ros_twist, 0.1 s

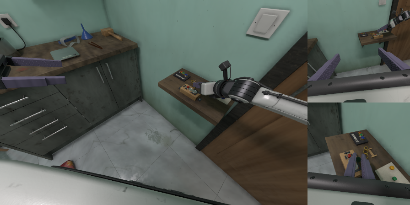R 626 -143 72, 77 29 -56, 35 -94 0, 16. L 403 401 234, 67 -65 -36, -69 -72 4, 128. Camera 146 14 437, 64 12 -76, 18 -98 0

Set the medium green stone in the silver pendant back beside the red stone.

right_twist: {linear: {x: -0.012, y: 0.068, z: -0.035}, angular: {x: 0.00, y: 0.00, z: 0.00}}
right_gripper: {position: 0.012}
left_twist: {linear: {x: 0.000, y: 0.000, z: 0.000}, angular: {x: 0.00, y: 0.00, z: 0.00}}
left_gripper: {position: 0.128}
